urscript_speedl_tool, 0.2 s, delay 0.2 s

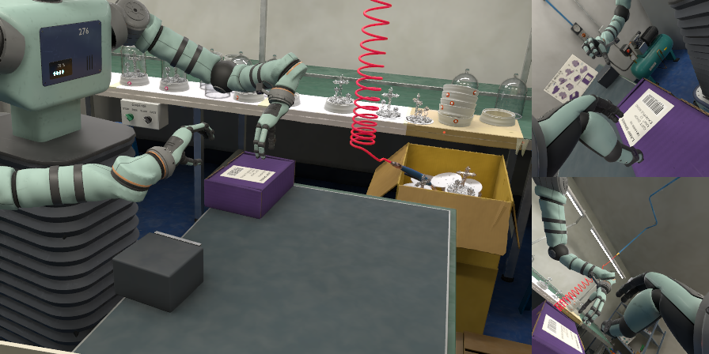R -119 409 1105, 55 47 69, 29 -88 37, 43, tips 13 11 104, 17 67 105, 3 67 105. L 18 465 1262, 0 100 -2, 40 2 92, 58, tips 13 -3 105, 18 -74 105, 3 -74 105. Base. Camera 1416, 2 39 92, 100 -4 0

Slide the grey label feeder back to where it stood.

speedl(in_tool([-0.001, 0.001, 0.002, 0.00, 0.00, 0.00]), a=5) # right
rq_move(117) # right
set_thumb([0.000, 0.000, 0.000]) # right
set_index([0.000, 0.000, 0.000]) # right
set_middle([0.000, 0.000, 0.000]) # right
speedl(in_tool([0.039, 0.150, -0.032, 0.00, 0.00, 0.00]), a=5) # left
rq_move(72) # left
set_thumb([0.000, 0.000, 0.000]) # left
set_index([0.000, 0.000, 0.000]) # left
set_middle([0.000, 0.000, 0.000]) # left
set_base([0.000, 0.000, 0.00])
